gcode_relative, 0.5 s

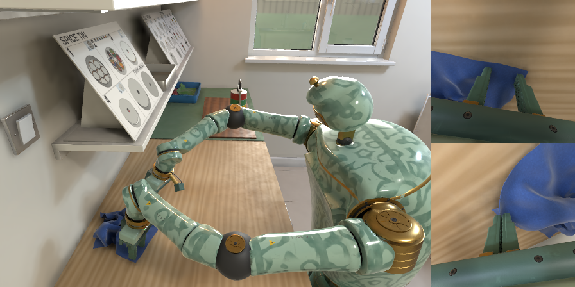R 729 -104 33, 38 0 -93, 32 94 13, 2. L 721 100 17, 16 -5 -99, 27 96 -1, 37. Base. Camera 480 656 676, 3 -88 -47, -100 -4 2

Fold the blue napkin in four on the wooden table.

T1 G91 G1 X0.0 Y0.0 Z0.0 A0.0 B0.0 C0.0 S1.0
T2 G91 G1 X0.8 Y-0.3 Z-5.0
